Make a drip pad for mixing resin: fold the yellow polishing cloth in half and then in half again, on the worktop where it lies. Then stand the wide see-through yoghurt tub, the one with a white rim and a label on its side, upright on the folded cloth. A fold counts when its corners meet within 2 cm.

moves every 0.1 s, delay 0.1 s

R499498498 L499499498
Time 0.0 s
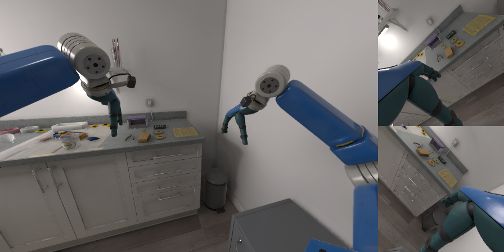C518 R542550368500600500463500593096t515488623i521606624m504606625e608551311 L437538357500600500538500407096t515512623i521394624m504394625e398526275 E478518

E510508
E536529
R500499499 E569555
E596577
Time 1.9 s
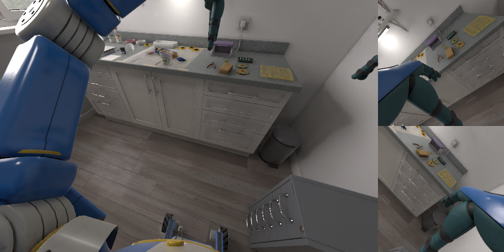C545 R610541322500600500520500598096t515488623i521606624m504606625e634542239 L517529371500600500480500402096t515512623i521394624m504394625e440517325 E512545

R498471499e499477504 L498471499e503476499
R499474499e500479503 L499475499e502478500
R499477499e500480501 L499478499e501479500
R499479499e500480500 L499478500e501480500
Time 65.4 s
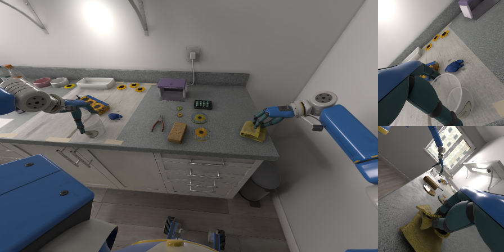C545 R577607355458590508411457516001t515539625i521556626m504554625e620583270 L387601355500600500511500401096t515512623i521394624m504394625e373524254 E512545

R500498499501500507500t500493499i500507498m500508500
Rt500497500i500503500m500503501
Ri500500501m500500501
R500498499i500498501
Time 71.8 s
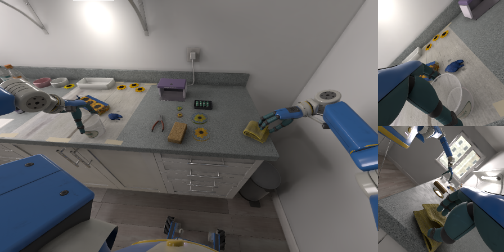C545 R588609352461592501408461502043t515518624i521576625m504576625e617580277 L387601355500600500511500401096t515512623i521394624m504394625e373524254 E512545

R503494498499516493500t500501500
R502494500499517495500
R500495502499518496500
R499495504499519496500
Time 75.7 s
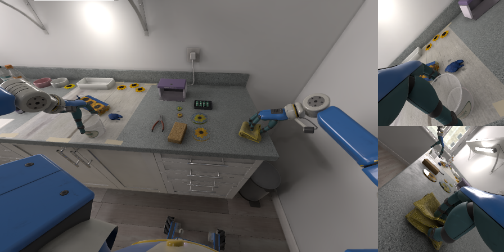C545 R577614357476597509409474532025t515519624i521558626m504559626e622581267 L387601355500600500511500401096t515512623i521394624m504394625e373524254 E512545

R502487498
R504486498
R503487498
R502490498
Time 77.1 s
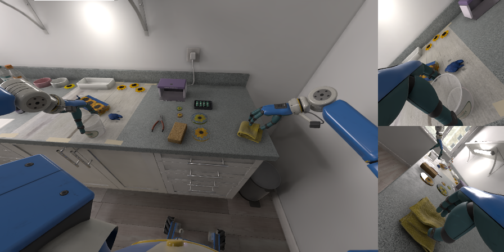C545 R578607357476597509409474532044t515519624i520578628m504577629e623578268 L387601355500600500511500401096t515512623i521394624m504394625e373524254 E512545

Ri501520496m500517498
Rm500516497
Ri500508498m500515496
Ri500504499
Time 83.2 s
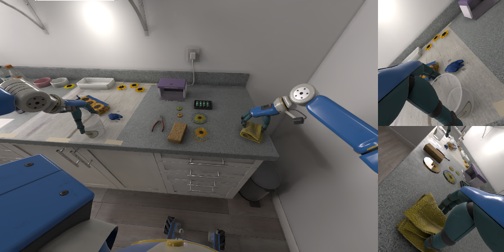C545 R575613359498600501409498541067t512499625i521581626m504581625e621573273 L387601355500600500511500401096t515512623i521394624m504394625e373524254 E512545

hold
hold
hold
hold
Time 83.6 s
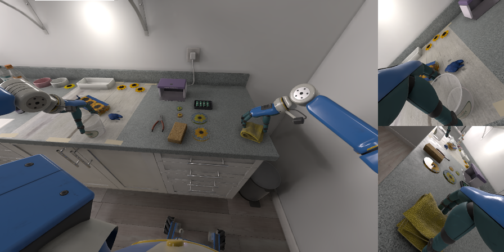C545 R575613359498600501409498541077t510489623i521581626m504581625e621573273 L387601355500600500511500401096t515512623i521394624m504394625e373524254 E512545

hold
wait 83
R499497499498500496500
R498496500496500491500
R497495500495500488500
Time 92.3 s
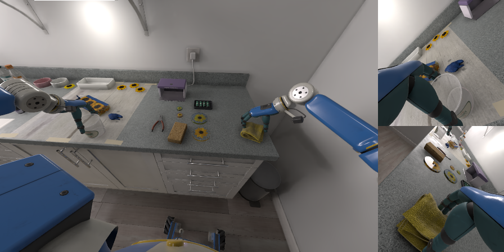C545 R574613359502600499409503541078t510488623i521581626m504581625e621573274 L387601355500600500511500401096t515512623i521394624m504394625e373524254 E512545

R498495500494500487500
R497495500494500487500
R497495500495501489500
R499496500497500493500
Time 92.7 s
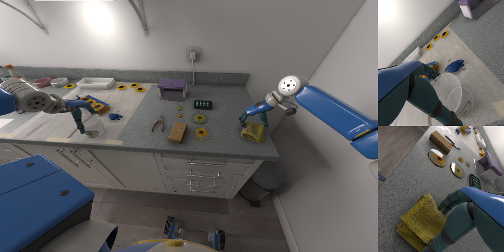C545 R574611359521597491411523540078t510488623i521581626m504581625e618567280 L387601355500600500511500401096t515512623i521394624m504394625e373524254 E512545

R501498499499500497500
R501499498
hold
Rt502511502
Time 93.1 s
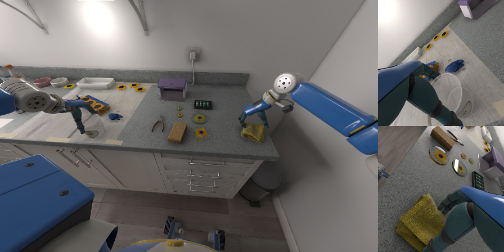C545 R574611359525596489413528540078t510488623i521581626m504581625e616566283 L387601355500600500511500401096t515512623i521394624m504394625e373524254 E512545

Rt504521503
Rt505531503
Rt504529501
Rt503522499
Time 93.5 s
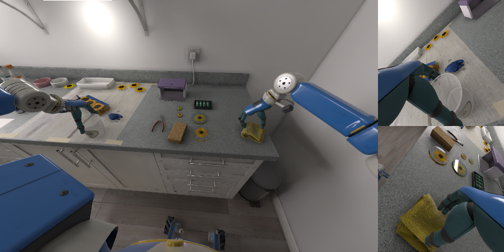C545 R574611359525596489413528540054t514512626i521581626m504581625e616566282 L387601355500600500511500401096t515512623i521394624m504394625e373524254 E512545

hold
hold
hold
hold
hold
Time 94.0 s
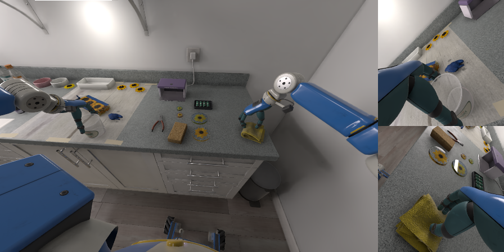C545 R574611359525596489413528540037t516528625i521581626m504581625e616566282 L387601355500600500511500401096t515512623i521394624m504394625e373524254 E512545

R500497499
R500495499
R501492499500500501500
R501491499501500503500
R502490498502500505500
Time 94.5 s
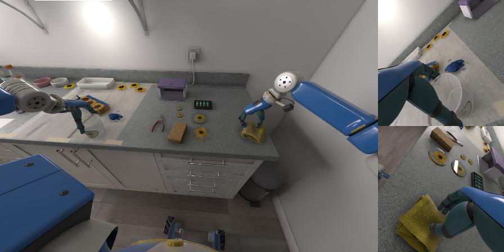C545 R574609359525596489413527540037t516528625i521580626m504581625e616565283 L387601355500600500511500401096t515512623i521394624m504394625e373524254 E512545

R503490498504500507500
R504490497505500510500
R504491497506500512500
R504494498505500512500
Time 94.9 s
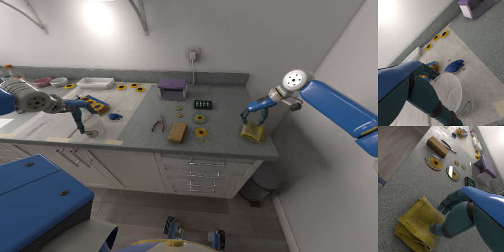C545 R574606359515599494410516541037t516528625i521580626m504581625e619566279 L387601355500600500511500401096t515512623i521394624m504394625e373524254 E512545

R504496498505500511500
hold
R501498498501500502500
R500498499
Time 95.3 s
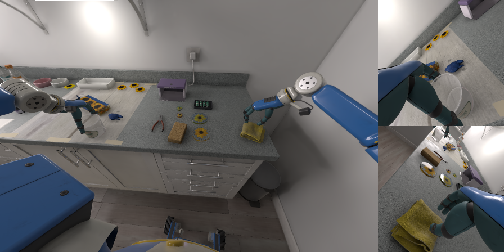C545 R575604359500600500409500542037t516528625i521580626m504581625e621569274 L387601355500600500511500401096t515512623i521394624m504394625e373524254 E512545

hold
Rt499490500i500509500m500509500
Rt497475500i499508501m500521501
Rt495472501i500511500m500521500
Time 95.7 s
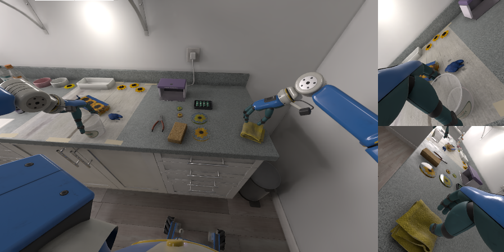C545 R575604359500600500409500542040t516527625i521582626m504582625e621569274 L387601355500600500511500401096t515512623i521394624m504394625e373524254 E512545

Ri500509500m500519499
Rt497484498i500509499m500512498
Rt499491498i500508499m500507499
Ri500507499
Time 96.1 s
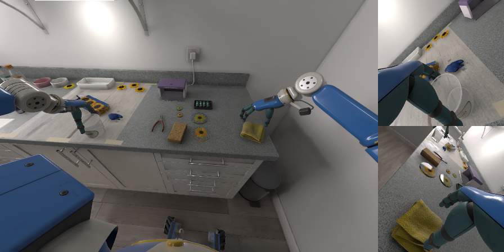C545 R575604359500600500409500542087t511499625i521595626m504607625e621569274 L387601355500600500511500401096t515512623i521394624m504394625e373524254 E512545

Ri500505499m500501500
Ri500505499
Ri500505499
hold
Ri500504499
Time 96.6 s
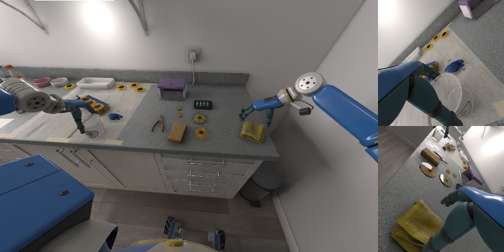C545 R575604359500600500409500542096t511492624i521606624m504610625e621569274 L387601355500600500511500401096t515512623i521394624m504394625e373524254 E512545

hold
R501500498501500501500
R504504492503500506500
R507509486505500511500e511512478
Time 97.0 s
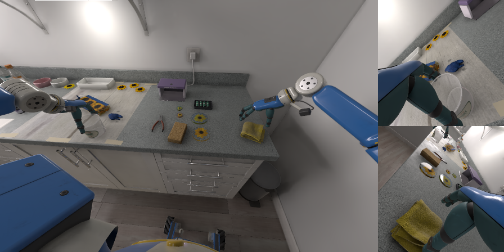C545 R575604358499600501409498542096t511492624i521608623m504610625e622570274 L387601355500600500511500401096t515512623i521394624m504394625e373524254 E512545

R508513484506500513500
R508515486505500511500
R505516491503500507500
R501515497
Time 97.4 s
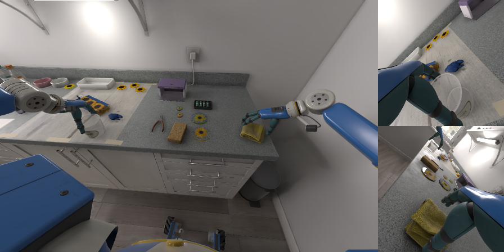C545 R577611353483598508411481541096t511492624i521608623m504610625e626576264 L387601355500600500511500401096t515512623i521394624m504394625e373524254 E512545

R499510499
hold
hold
hold
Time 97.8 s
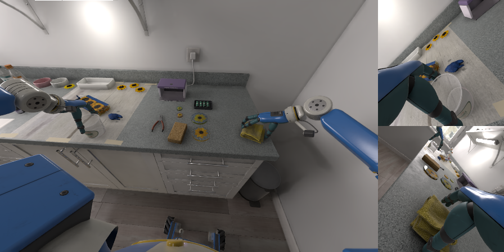C545 R577614353481598509411480541096t511492624i521608623m504610625e626579262 L387601355500600500511500401096t515512623i521394624m504394625e373524254 E512545

Ri501498501m500485501
Ri501497501m500483501
Rm500484501
Ri500498501m500492500
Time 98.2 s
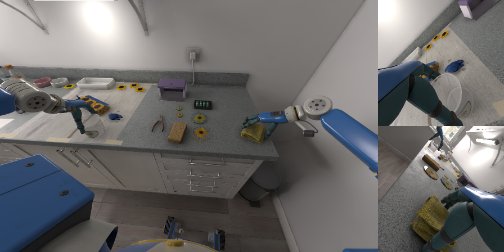C545 R577614353482598509411480541093t511492624i522605624m504596626e626579262 L387601355500600500511500401096t515512623i521394624m504394625e373524254 E512545

Ri500496501
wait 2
Ri500497500
Ri500497500
Ri499496500
Ri499495500
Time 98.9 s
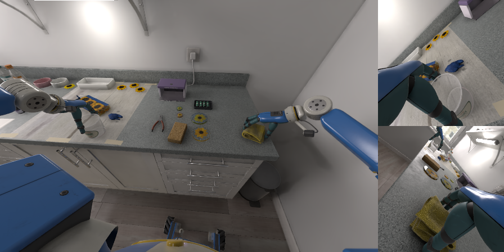C545 R577614353482598509411480541087t511492624i522598626m504591626e626579262 L387601355500600500511500401096t515512623i521394624m504394625e373524254 E512545

Ri499494500
Ri500495500
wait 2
R501497499 Lt500491501i500505501m500505500
R501495499
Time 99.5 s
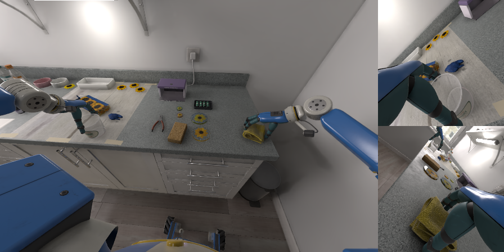C545 R577614353482598509411480541084t511492624i521591626m504591626e626579262 L387601355500600500511500401096t515512623i521394624m504394625e373524254 E512545

R500493499 Lt500492501i500507501m500505500
R500492499 Lt500494500i500506500m500505500
R500491499 Lt500494500i500505500m500505500
R501488499 Lt500499500i500499500m500505500
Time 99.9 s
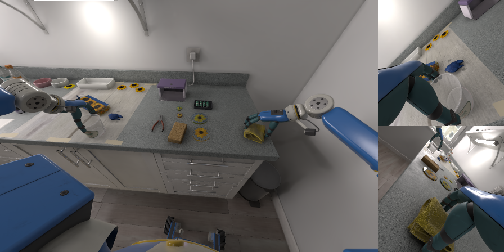C545 R577612353482598509411480541084t511492624i521591626m504591626e626578262 L387601355500600500511500401087t515503624i521401625m504400625e373524254 E512545

R501484499 Lm500505500
R501479498 Lt500495501i500504501m500501500
R502471497 Lt500489501i500508501m500501500
R505464494 Lt500488501
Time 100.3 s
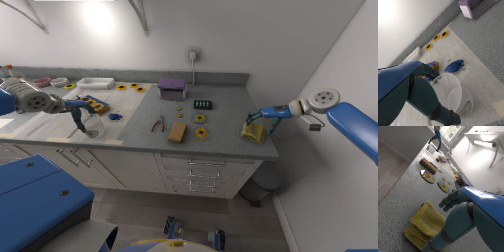C545 R577604353482598509411480541084t511492624i521591626m504591626e627574263 L387601355500600500511500401085t516502624i521402626m504403625e373524254 E512545

R513466483501504501500e512481481 Lt500490501
R523470472501509502500 Lm500502501
R529475465501511502500
R531479463501510502500 L501496498
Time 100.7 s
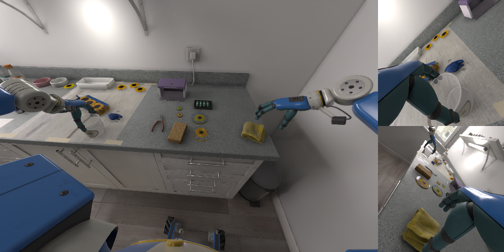C545 R582592346481598511414478546084t511492624i521591626m504591626e631568255 L387601355500600500511500401082t515500624i521403625m504403625e373524254 E512545

R529482466501510502500 L501489499
R525484471501509502500 L500481500
R520487476501507502500 L500476500
R514490483500504501500e500480477 L500476499
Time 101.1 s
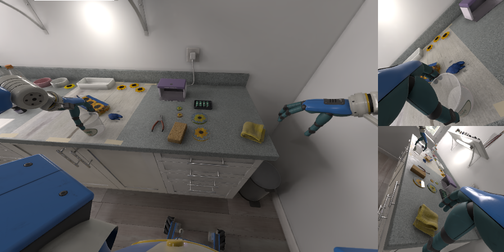C545 R594584333481597516423475558083t511492624i521591626m504591626e636558234 L387597356500600500511500401082t515500624i521403625m504403626e373524253 E512545

R507494490500502501500e499486488 L500484499
Re500497496 Le499501499
hold
R500499500
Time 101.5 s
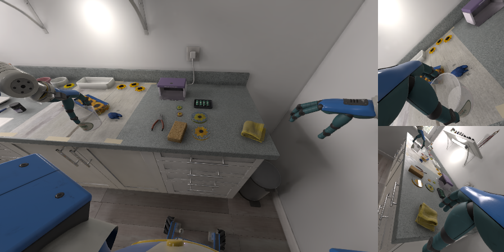C545 R598581329480596517426473561083t511492624i521591626m504591626e636552228 L387590356500600500511500401082t515500624i521403625m504403626e373524252 E512545

L502499498
L507492498
L514485499
L522480499
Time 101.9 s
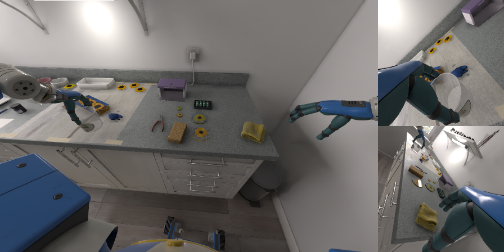C545 R598582329480596517426474561083t511492624i521591626m504591626e636553228 L388590355500600500511500401082t515500624i521403625m504403626e373524251 E512545

L529480499500501500500
L539485499500506500500
L547490499500511500500
L552495498500514499500
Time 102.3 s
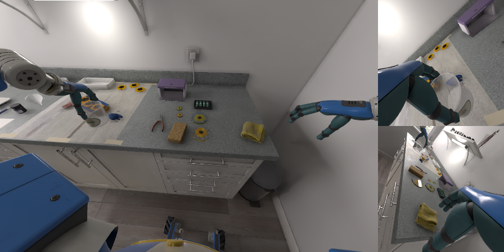C545 R598582329480596517426474561083t511492624i521591626m504591626e636553228 L400583356500600500508500400082t515500624i521403625m504403626e373524253 E512545

L553498498500514499500
L555499499500512500500
L556499499500511500500
L554499499500511500500
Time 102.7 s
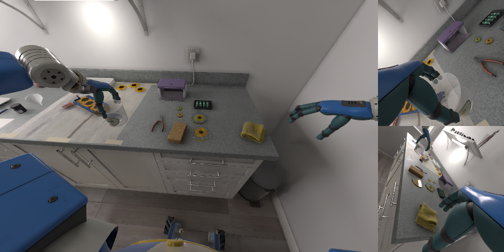C545 R598582329480596517426474561083t511492624i521591626m504591626e636553228 L423582355500600500488500401082t515500624i521403625m504403626e373526263 E512545

L554499499500510499500
L555498498500510499500
L554498498500510500500
L555499498500510500500e517509545
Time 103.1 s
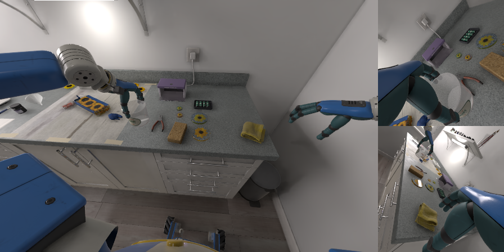C545 R598582329480596517426474561083t511492624i521591626m504591626e636553228 L447582355500600500473500404082t515500624i521403625m504403626e375531279 E512545

L555499499500510499500
L554498499501510499500
L554499498501510500500
L554499498500510500500
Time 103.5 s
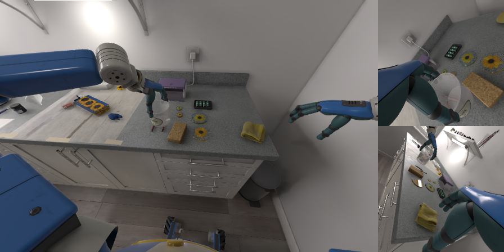C545 R598582329480596517426474561083t511492624i521591626m504591626e636553227 L471582355500600500459500409082t515500624i521403625m504403626e384535298 E512545

L554499499500510500500
L554499499500510499500
L554499498500510499500e542503532
L554498498501510500500
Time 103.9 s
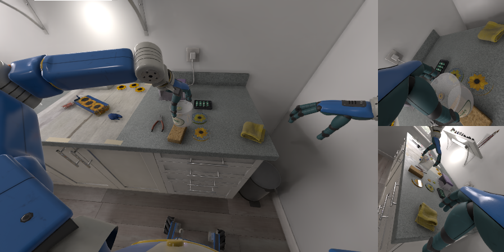C545 R598582328480596517426474561083t511492624i521591626m504591626e636553227 L497582355500600499444500417082t515500624i521403625m504403626e403539319 E512545

L554498499501510500500
L554499498500510499500
L554498498500510499500
L553498499501510499500
